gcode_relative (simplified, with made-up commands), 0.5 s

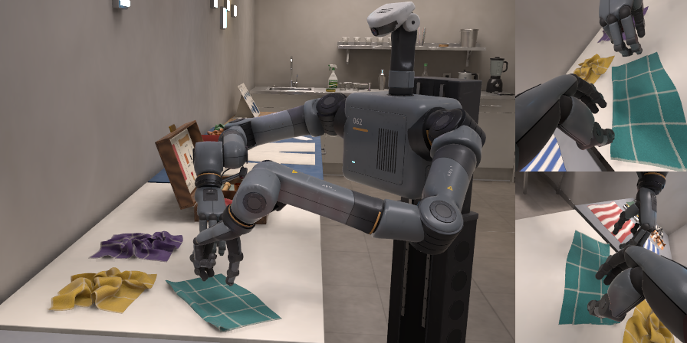R 557 -55 945, 1 0 -100, 41 91 1, 39, tips 17 19 123, 26 74 125, 6 75 124, -13 40 66. L 640 116 947, 0 -1 -100, -43 90 -1, 39, tips 16 -19 124, 26 -75 125, 6 -75 125, -13 -40 66. Base. Camera 1170 1134 1415, -51 -83 -21, -86 52 1

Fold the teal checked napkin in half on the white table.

T1 G91 G1 X0.6 Y25.6 Z-10.5 A0.0 B-0.1 C6.8 S39.4
T2 G91 G1 X3.4 Y-19.3 Z-10.4 A0.0 B0.0 C-6.8 S39.1
